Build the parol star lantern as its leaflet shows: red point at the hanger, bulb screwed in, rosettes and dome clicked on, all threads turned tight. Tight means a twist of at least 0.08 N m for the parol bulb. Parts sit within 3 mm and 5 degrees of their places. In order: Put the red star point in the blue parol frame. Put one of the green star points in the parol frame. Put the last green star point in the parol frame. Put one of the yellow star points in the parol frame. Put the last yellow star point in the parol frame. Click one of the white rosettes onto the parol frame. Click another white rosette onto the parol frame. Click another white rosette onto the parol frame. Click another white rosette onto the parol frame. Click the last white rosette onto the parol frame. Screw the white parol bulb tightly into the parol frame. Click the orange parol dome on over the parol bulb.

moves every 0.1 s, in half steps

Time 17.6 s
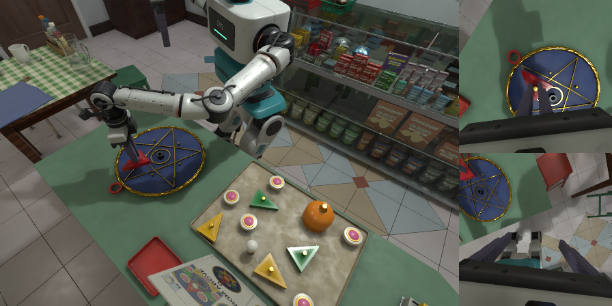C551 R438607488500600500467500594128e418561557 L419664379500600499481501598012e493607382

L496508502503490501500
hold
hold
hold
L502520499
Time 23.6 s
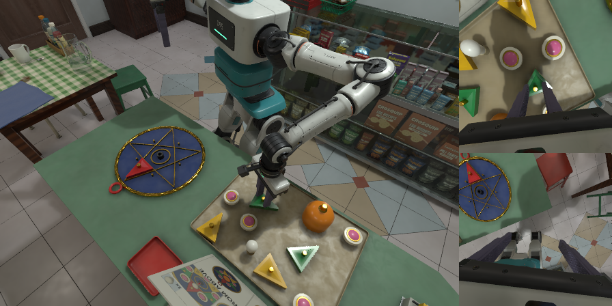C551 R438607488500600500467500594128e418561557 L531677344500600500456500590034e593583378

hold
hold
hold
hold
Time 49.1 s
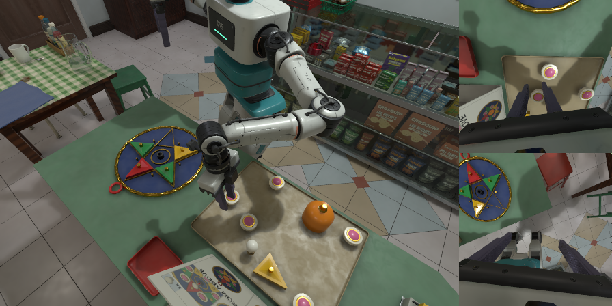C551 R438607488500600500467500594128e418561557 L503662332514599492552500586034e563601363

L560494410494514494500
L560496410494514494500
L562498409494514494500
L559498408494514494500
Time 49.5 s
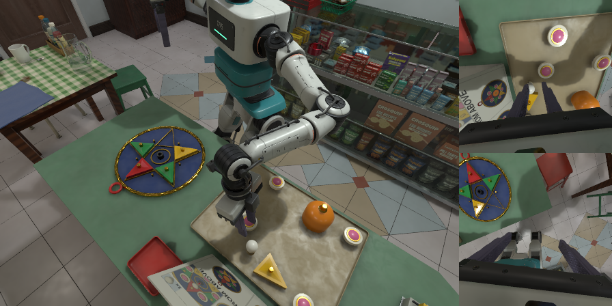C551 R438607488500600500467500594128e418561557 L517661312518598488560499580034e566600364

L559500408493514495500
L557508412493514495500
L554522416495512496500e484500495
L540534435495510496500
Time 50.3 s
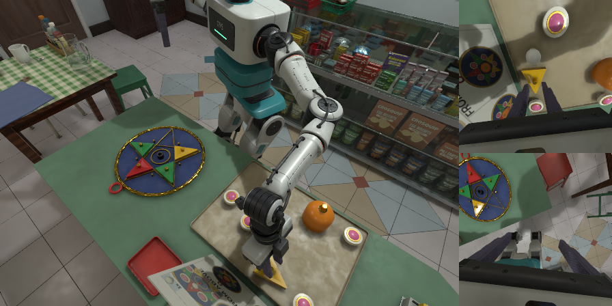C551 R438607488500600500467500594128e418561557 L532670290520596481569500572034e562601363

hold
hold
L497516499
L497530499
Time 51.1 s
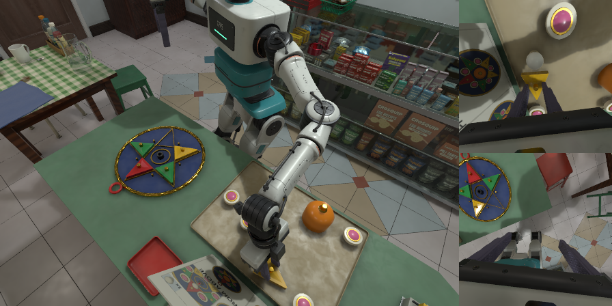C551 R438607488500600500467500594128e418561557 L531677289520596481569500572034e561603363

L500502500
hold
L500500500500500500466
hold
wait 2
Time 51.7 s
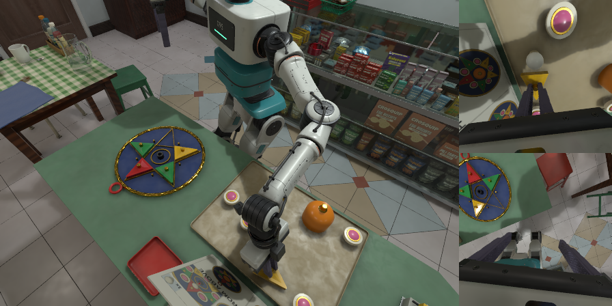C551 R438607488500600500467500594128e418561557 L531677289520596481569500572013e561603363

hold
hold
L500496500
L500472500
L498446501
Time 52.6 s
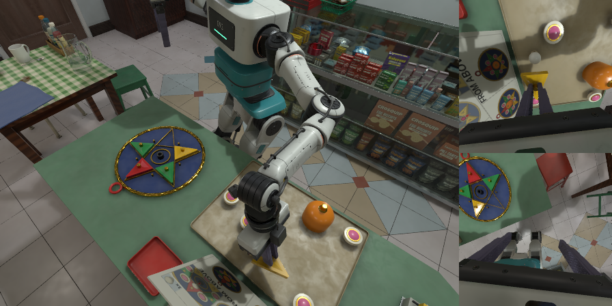C551 R438607488500600500467500594128e418561557 L528658294521596483563500577012e562599363

L454478566500466500500
L451494570502464499500
L451502572502464499500
L451502572502464499500e480502497
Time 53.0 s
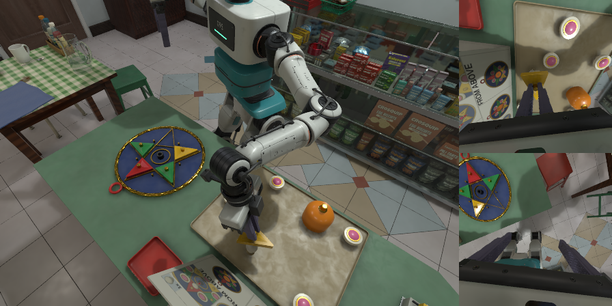C551 R438607488500600500467500594128e418561557 L518655309525596488541501591012e560600363

L451502572503464501500e477500496
L449502573503464501500
L449504573502464499500
L450504571500464500500
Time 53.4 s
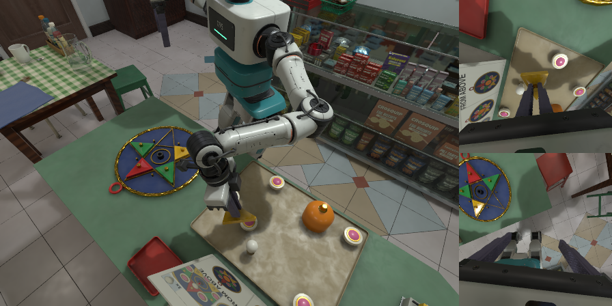C551 R438607488500600500467500594128e418561557 L506655325528596496515500599012e554601362

L450504571501464502500
L451504572503464501500e471498497
L450504571502464499500e470492498
L450502571500464500500e467484498
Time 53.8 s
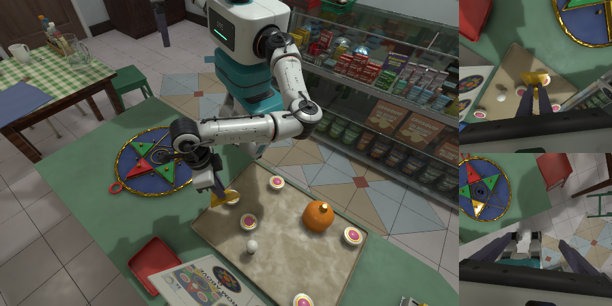C551 R438607488500600500467500594128e418561557 L495656341528596503487501599012e548601361

L448504572501464502500e470484498
L448504572501464502500e470494500
L450504571501464502500e466494500
L448504572501464502500e464494501
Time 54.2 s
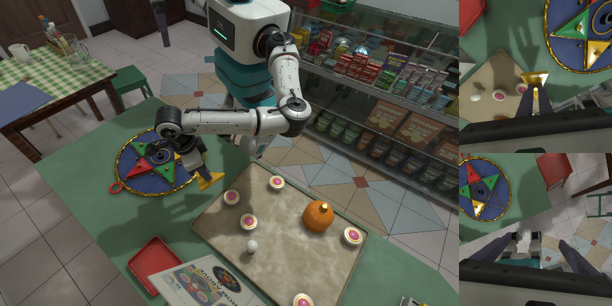C551 R438607488500600500467500594128e418561557 L484657357525596510461501592012e541599361

L448504572502464499500
L449504569502464499500
L449504569501464502500
L448504572501464502500
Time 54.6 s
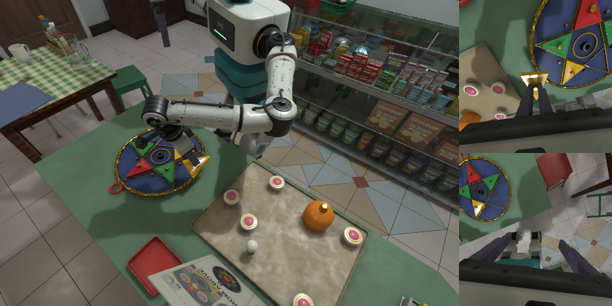C551 R438607488500600500467500594128e418561557 L472658373522596517437500578012e532600362

L448504572500464500500
L447504570500464500500
L447504570501464502500e466502509
L447504570501464502500e463500511
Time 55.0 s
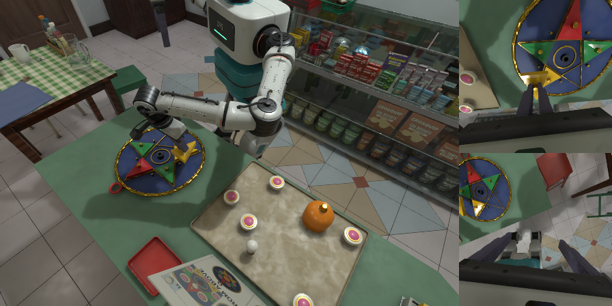C551 R438607488500600500467500594128e418561557 L460659388516596522418501557012e524602364

L447502570501464502500e466504512
L447504570501464502500e462504514
L449504569500464500500
L448504567500464500500
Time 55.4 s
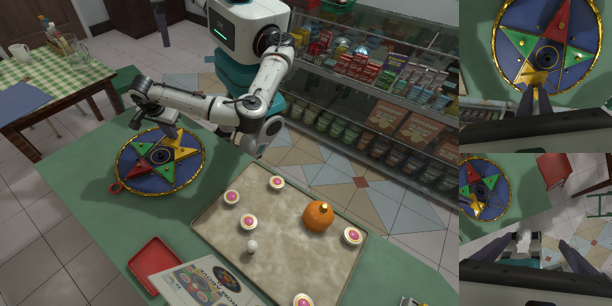C551 R438607488500600500467500594128e418561557 L449660404510596526406501533012e515602368

L447506565501466502500
L451510561501468502500
L467518543501476502500
L483524523500488500500
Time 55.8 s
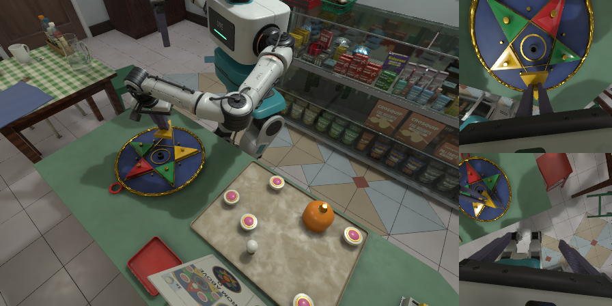C551 R438607488500600500467500594128e418561557 L439662417503596527401500510012e507604372

L494518510500496500500
hold
hold
hold
hold
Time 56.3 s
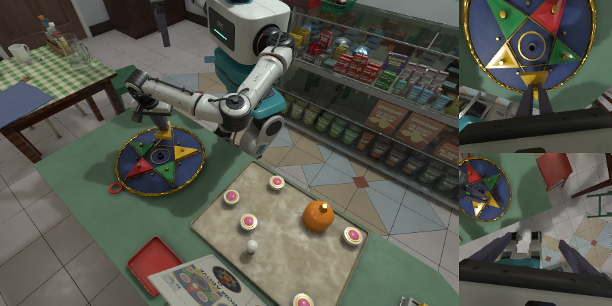C551 R438607488500600500467500594128e418561557 L438665418502596527400500508012e506606373

L501520497
L501538497
L500540500
L498532501
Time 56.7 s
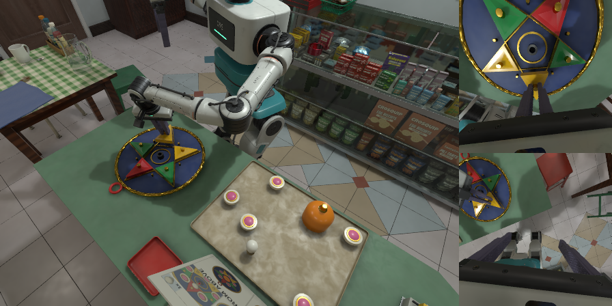C551 R438607488500600500467500594128e418561557 L438671418503596527400500509012e506609373

L500524500
L500516500
L500512500
L500510500
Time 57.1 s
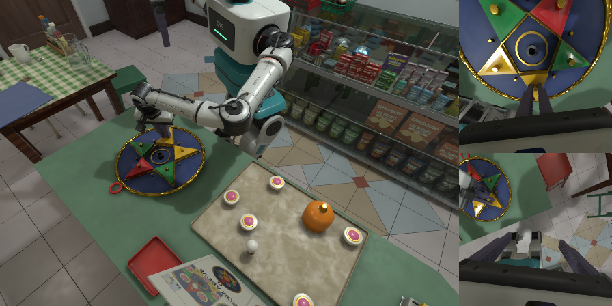C551 R438607488500600500467500594128e418561557 L438675418503596527400500508012e507611373

L500506500
hold
hold
L502502499500500500517
hold
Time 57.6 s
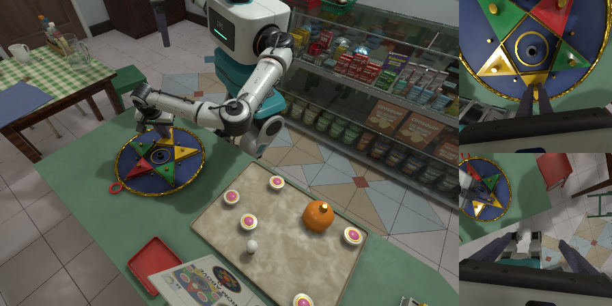C551 R438607488500600500467500594128e418561557 L438676418502596527400500508012e507611373

hold
hold
L500484500500500500540
L500458500
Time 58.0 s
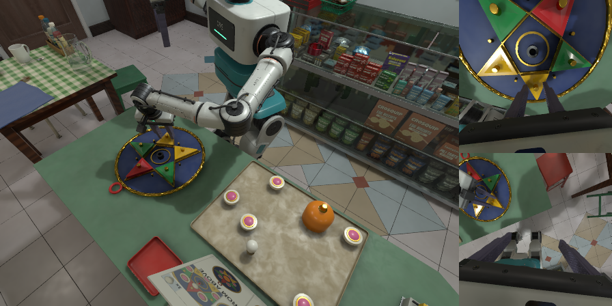C551 R438607488500600500467500594128e418561557 L438675418502596527400500508050e507610373

L514446483498500501500e515468485
L542454456496502500500
L564472433493504499500
L571488425493506499500
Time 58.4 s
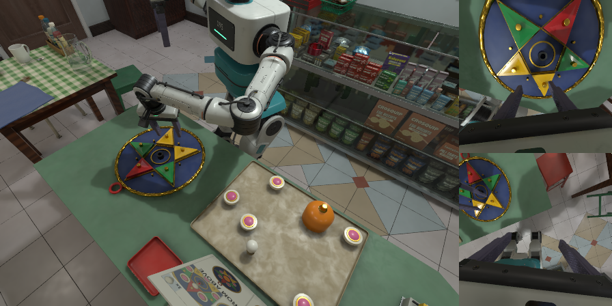C551 R438607488500600500467500594128e418561557 L446665409502597524400500510069e515605368

L574500423491506500500
L574504423491506500500
L575502420491506500500
L575500420491504500500
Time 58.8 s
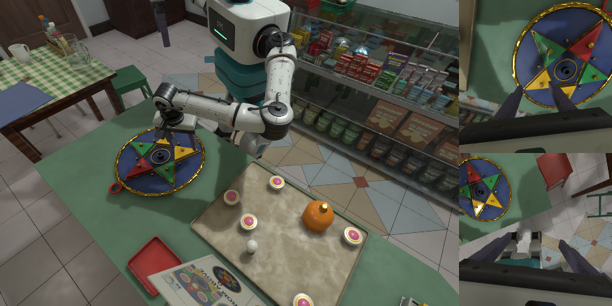C551 R438607488500600500467500594128e418561557 L463665391502598517401499514069e534603362

L573502421491504500500e580484493
L573502421491506500500e579484498
L573502421491506500500e579486503
L574502423491504500500e575488507
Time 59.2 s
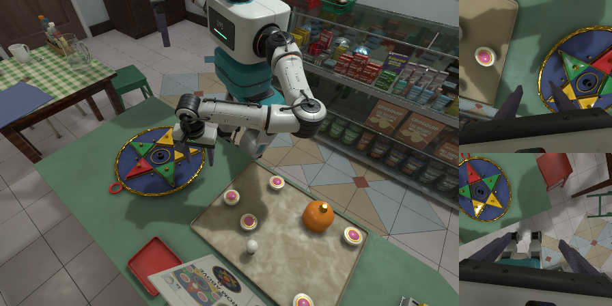C551 R438607488500600500467500594128e418561557 L479666374501599511402499518069e553600362

L574502423491504500500e575488512
L573502421491506500500e569486515
L572504422491506500500
L570506423491504500500
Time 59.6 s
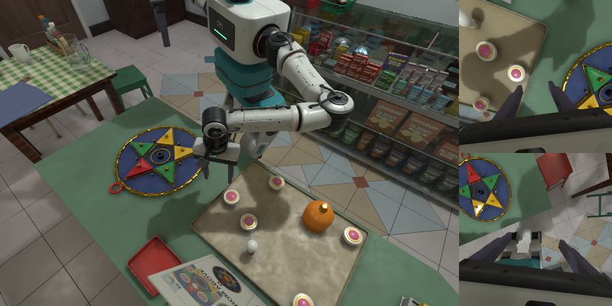C551 R438607488500600500467500594128e418561557 L496666357500600504402499522069e570597365

L558514439493502499500
L536522462496502500500
L517522482
L506512494
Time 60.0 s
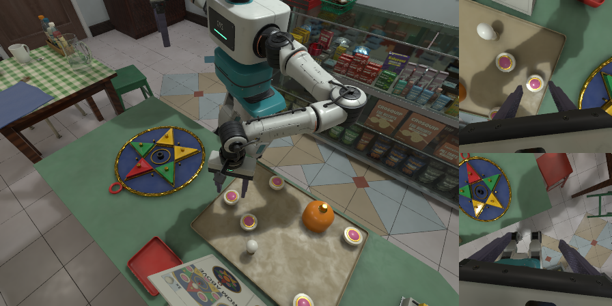C551 R438607488500600500467500594128e418561557 L505670347500600501403500524069e576596368

hold
L500500500498500501500
hold
hold
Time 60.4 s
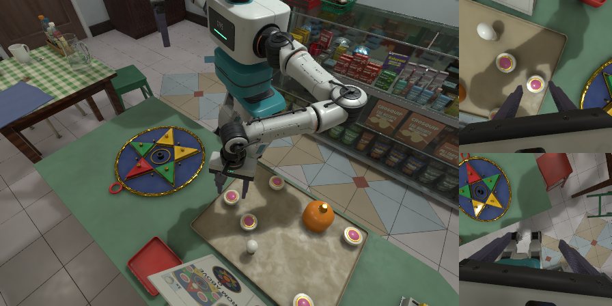C551 R438607488500600500467500594128e418561557 L505671347500600500403500524069e577596368

L498516501
L497530499
L499532498
L500526500
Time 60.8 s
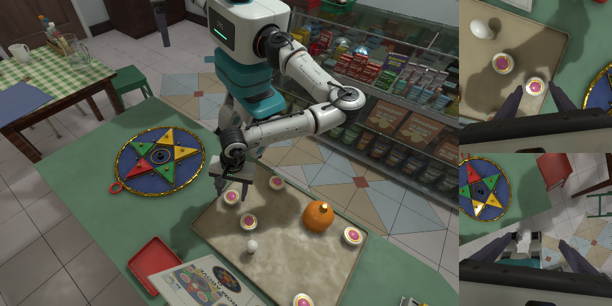C551 R438607488500600500467500594128e418561557 L504676347500600500403500524069e576596367

L500516500
L502508499
hold
L500500500
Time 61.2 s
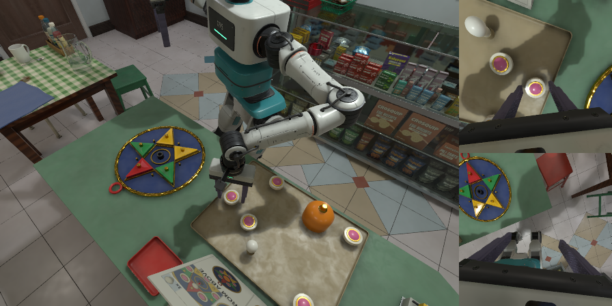C551 R438607488500600500467500594128e418561557 L505678347500600500403500524069e576597367

L500500500500500500460
L500500500500500500460
L500500500500500500460
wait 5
L500500500500500500460
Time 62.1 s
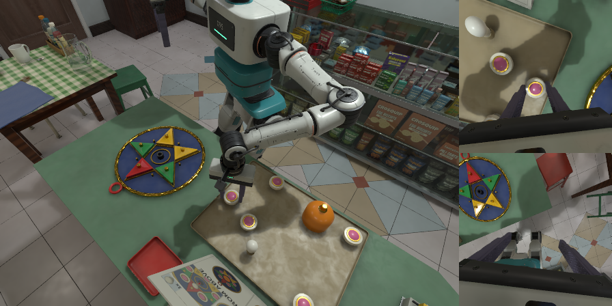C551 R438607488500600500467500594128e418561557 L505678347500600500403500524051e576597367

L500500500500500500490
L500496500500500500490
L500472500500500500490
L496446502
L479430511
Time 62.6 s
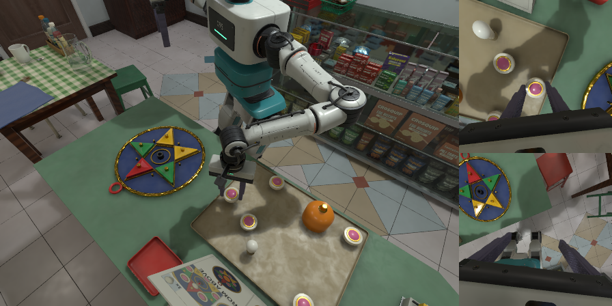C551 R438607488500600500467500594128e418561557 L504672347500600500403500524051e576596368

L457430521
L431454533
L411480542e419506473
L404494545e413508479
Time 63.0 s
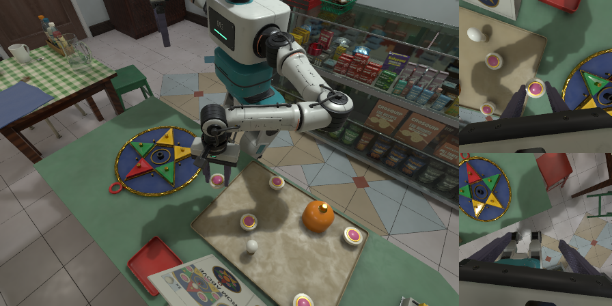C551 R438607488500600500467500594128e418561557 L490662354500600500403500524051e564597363

L404498545
L405502547
L402500546
L404500545
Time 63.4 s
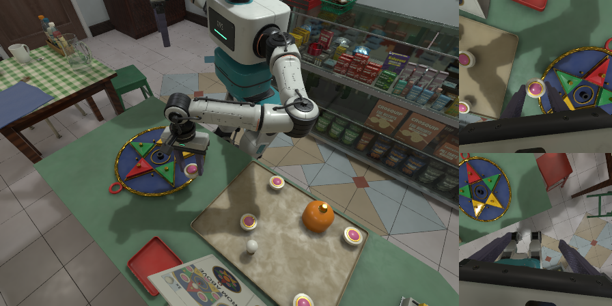C551 R438607488500600500467500594128e418561557 L469661364501600500403500524051e543600361

L404500545
L404500545
L404500545e406498524
L405500547e405494531
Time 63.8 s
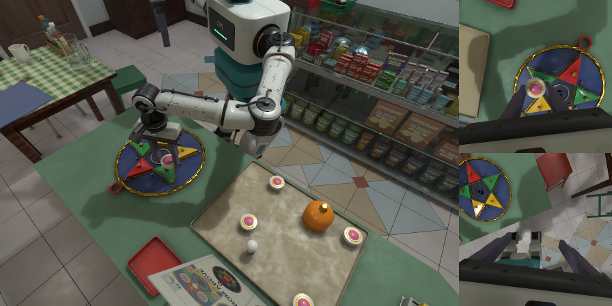C551 R438607488500600500467500594128e418561557 L447661374501600500403501524051e521601365

L405500547e409498538
L404500545e411496546
L404500545
L408504543
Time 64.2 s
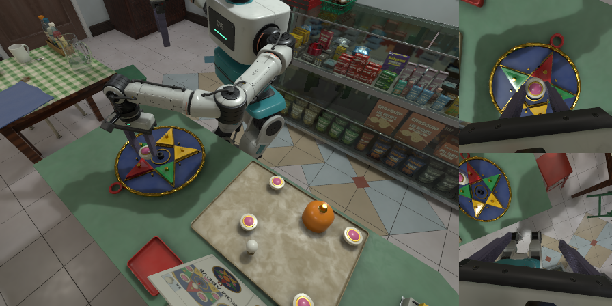C551 R438607488500600500467500594128e418561557 L426661385501600501403501524051e500600376

L415510540
L437518527
L466524514
L487518505
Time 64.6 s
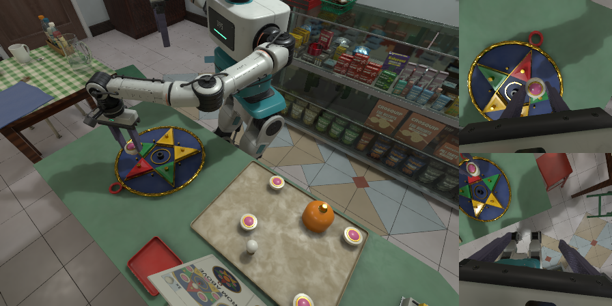C551 R438607488500600500467500594128e418561557 L412665391500600500403500524051e487601388

hold
hold
hold
L502518499
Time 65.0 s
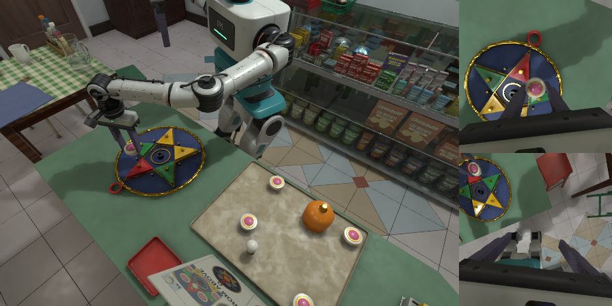C551 R438607488500600500467500594128e418561557 L412666391500600500403500524051e487601388

L500534500
L499536498
L500530500
L500526500
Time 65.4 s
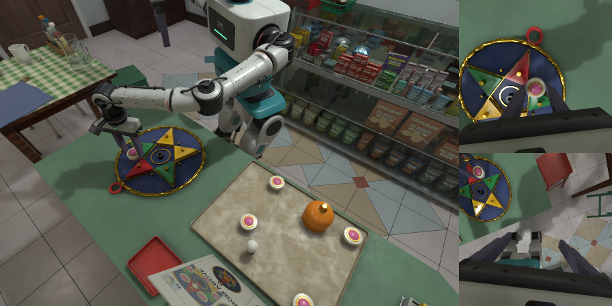C551 R438607488500600500467500594128e418561557 L412674391500600500403500524051e487605388

L500524500
L500524500
L500522500
L500520500
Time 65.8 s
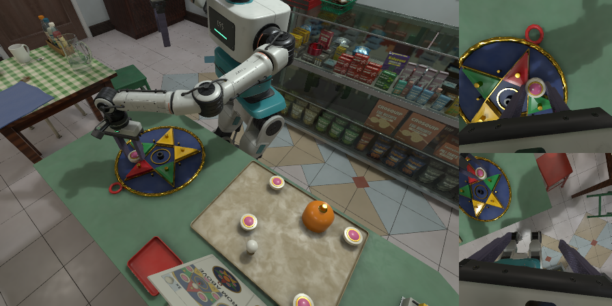C551 R438607488500600500467500594128e418561557 L412677391500600500403500524051e487607389

L500526500
L500514500
L500500500
L500496500
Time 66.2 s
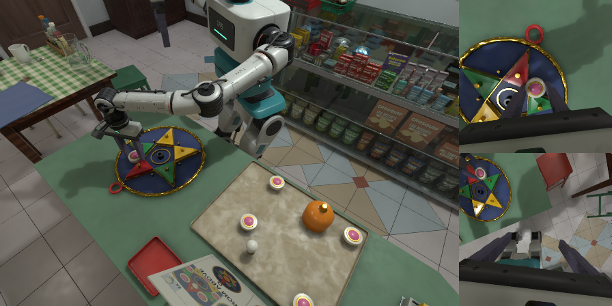C551 R438607488500600500467500594128e418561557 L412677391500600500403500524051e487607389

hold
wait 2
L501496502500500500515
hold
L500496500
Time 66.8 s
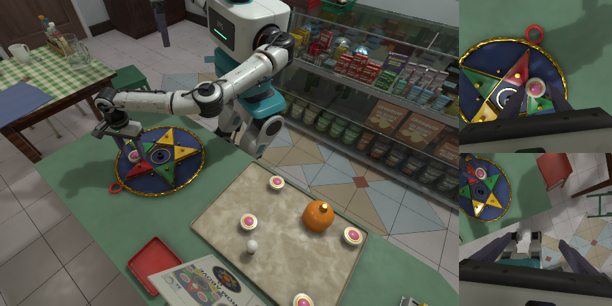C551 R438607488500600500467500594128e418561557 L412677391500600500403500524067e487607389

hold
L500496500500500500504
L500476500e500482496
L507452496500502500500e500470488
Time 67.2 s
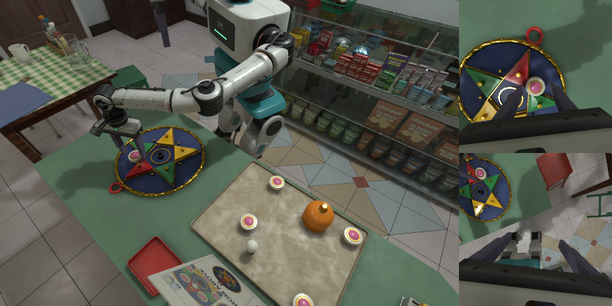C551 R438607488500600500467500594128e418561557 L412673391500600500403500524070e487605388

L532448480500506500500
L560460463502510499500
L578480451502514499500
L585494447500516500500
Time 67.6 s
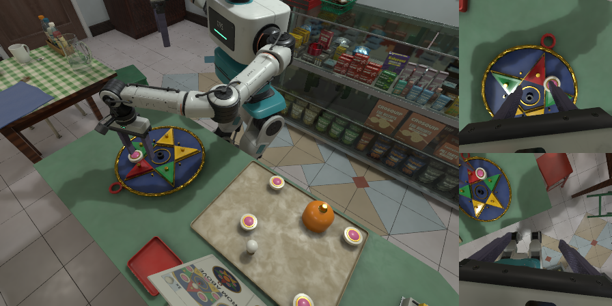C551 R438607488500600500467500594128e418561557 L426665383499600500405499532070e498602377

L588500445501516497500
L587502446501516497500e584494454
L587502446502518499500
L587500446502518499500
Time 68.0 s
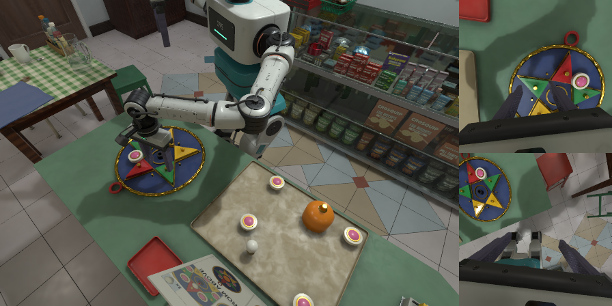C551 R438607488500600500467500594128e418561557 L445666371499600500410499545070e518602366

L588502445501516497500
L587502446499516498500
L587502446500516500500
L587500446502516499500
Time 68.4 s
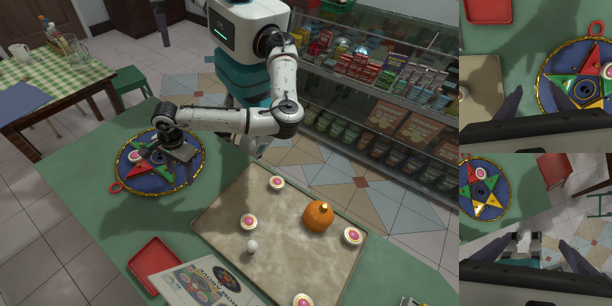C551 R438607488500600500467500594128e418561557 L465666358499600500417499555070e538601362

L586500444501516497500
L586502444499516498500
L587502446499516498500
L587500446500516500500
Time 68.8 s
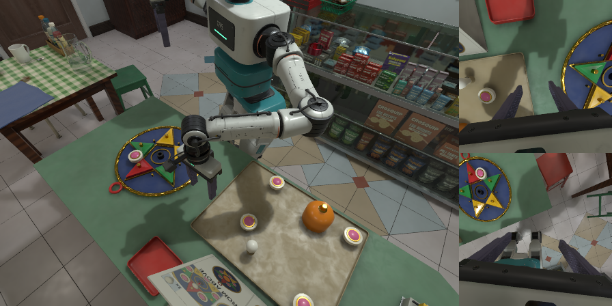C551 R438607488500600500467500594128e418561557 L484666346500600500425500566070e555600362

L587500446502516499500
L587500446501516497500
L584502445499516498500
L584502445500516500500
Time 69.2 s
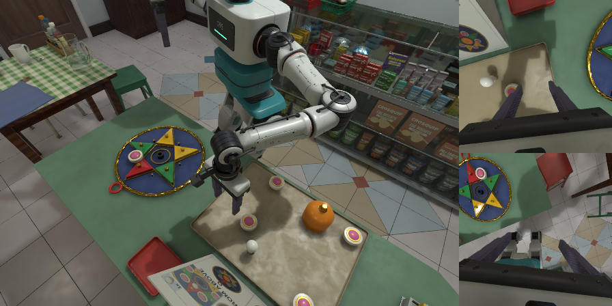C551 R438607488500600500467500594128e418561557 L503666334500600500433500575070e570597365

L583504448500516500500
L576510452499514498500
L554518466499510498500
L529524482
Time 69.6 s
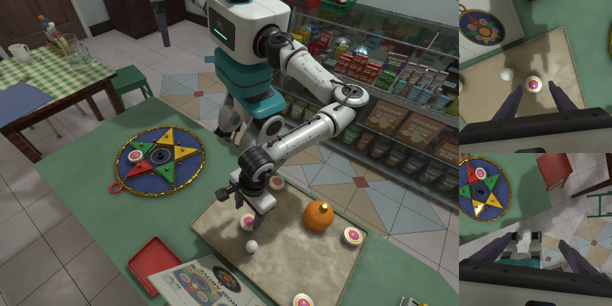C551 R438607488500600500467500594128e418561557 L517669325500600501441500580070e578595368

L512518493
L504506498
hold
hold
L498516501
